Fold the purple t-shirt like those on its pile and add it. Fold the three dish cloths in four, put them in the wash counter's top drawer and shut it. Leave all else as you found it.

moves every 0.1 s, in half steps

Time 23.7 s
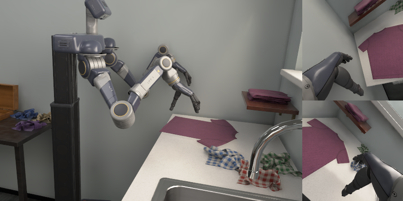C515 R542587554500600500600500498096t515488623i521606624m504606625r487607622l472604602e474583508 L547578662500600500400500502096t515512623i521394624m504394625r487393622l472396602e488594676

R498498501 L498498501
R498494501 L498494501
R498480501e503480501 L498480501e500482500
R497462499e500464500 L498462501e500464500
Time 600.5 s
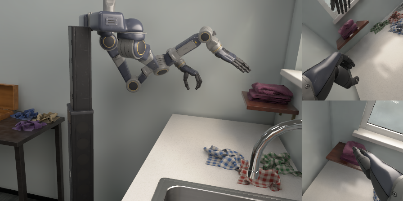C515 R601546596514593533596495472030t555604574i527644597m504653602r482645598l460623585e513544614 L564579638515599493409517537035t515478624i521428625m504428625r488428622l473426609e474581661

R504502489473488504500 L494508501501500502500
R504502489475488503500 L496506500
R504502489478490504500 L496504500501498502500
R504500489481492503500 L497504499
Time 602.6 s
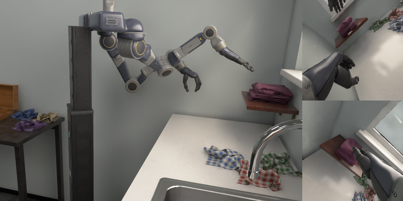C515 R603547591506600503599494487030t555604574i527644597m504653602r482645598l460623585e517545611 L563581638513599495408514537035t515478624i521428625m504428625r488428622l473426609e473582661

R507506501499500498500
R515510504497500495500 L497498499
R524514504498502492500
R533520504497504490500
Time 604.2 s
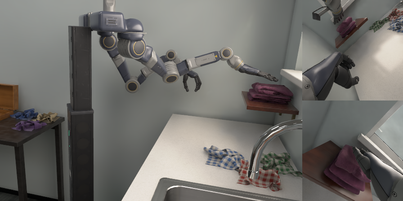C515 R639565592530595493593470480030t555604574i527644597m504653602r482645598l460623585e525552601 L563581638513599495408514537035t515478624i521428625m504428625r488428622l473426609e473582661

R544514494499504494500
R538512495500502496500
R531510496500502496500
R521506497
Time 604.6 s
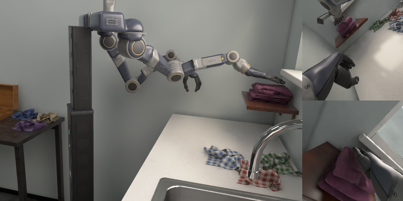C515 R648568591532594492592467478030t555604574i527644597m504653602r482645598l460623585e531549596 L563581638513599495408514537035t515478624i521428625m504428625r488428622l473426609e473582661

R510502497
R502500499
R497498499499500498500
hold
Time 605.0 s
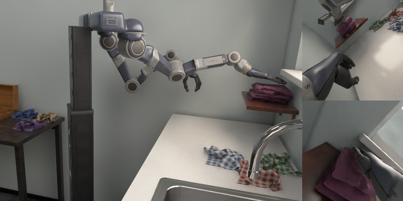C515 R649569591533594492591466478030t555604574i527644597m504653602r482645598l460623585e532549595 L563581638513599495408514537035t515478624i521428625m504428625r488428622l473426609e473582661

hold
R497500499
R497502499
R497506499
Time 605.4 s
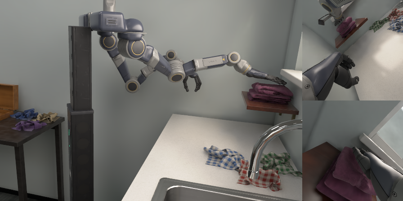C515 R649569591533594492591466478030t555604574i527644597m504653602r482645598l460623585e532549595 L563581638513599495408514537035t515478624i521428625m504428625r488428622l473426609e473582661

R497508499
R496508497
R496508500
R496508500502502499500
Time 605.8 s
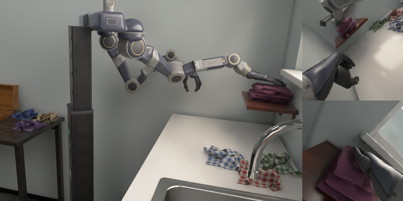C515 R649571591533594492591466478030t555604574i527644597m504653602r482645598l460623585e531550595 L563581638513599495408514537035t515478624i521428625m504428625r488428622l473426609e473582661

R496508500
R497508499
R497508499
R497510499
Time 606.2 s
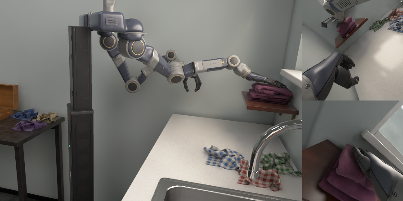C515 R649574591533594492591466477030t555604574i527644597m504653602r482645598l460623585e531551594 L563581638513599495408514537035t515478624i521428625m504428625r488428622l473426609e473582661

R496510500
R496508500
R497506499
R497508499
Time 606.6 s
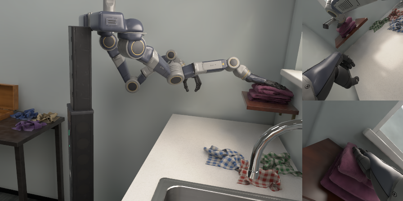C515 R649576591533594492591466477030t555604574i527644597m504653602r482645598l460623585e531552594 L563581638513599495408514537035t515478624i521428625m504428625r488428622l473426609e473582661

R497510499
R496510500r500500499
R497508499
R497508499
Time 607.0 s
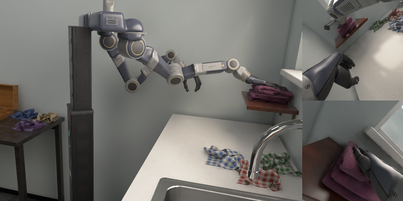C515 R649578591534594492591465477030t555604574i527644597m504653602r482644599l460623585e531553593 L563581638513599495408514537035t515478624i521428625m504428625r488428622l473426609e473582661

R497506499r500500499
Rr500500499
Rr500500498
Ri499499500r500500497
Rr500501496l500499500
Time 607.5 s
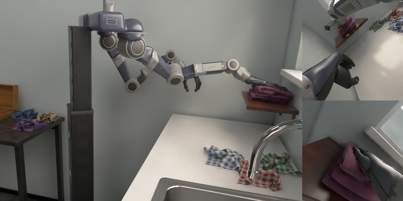C515 R649578591534594491591465477030t555604574i527644597m504653601r482645598l460623585e531553593 L563581638513599495408514537035t515478624i521428625m504428625r488428622l473426609e473582661

Rr500503493
Rr500502495
Rr500503496
Ri500499501r500503498
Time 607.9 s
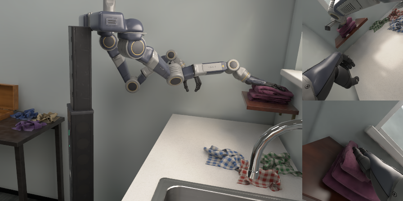C515 R649579591534594492591465477030t555604574i526644596m504653601r482647591l460623585e531553593 L563581638513599495408514537035t515478624i521428625m504428625r488428622l473426609e473582661

Rr500498505
Rr500496507
R496500500r500497505
R491500500i501499502r500498503
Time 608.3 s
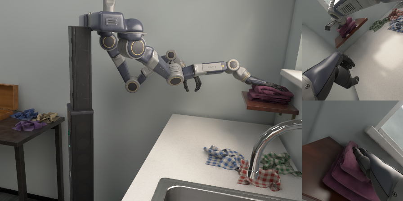C515 R649578591534594492591465477029t555604574i526643596m504653601r482646596l460623585e531553593 L563581638513599495408514537035t515478624i521428625m504428625r488428622l473426609e473582661

R487500502
R486498503r500498503l500500501
R486498503r500498503
R486500503r500497503
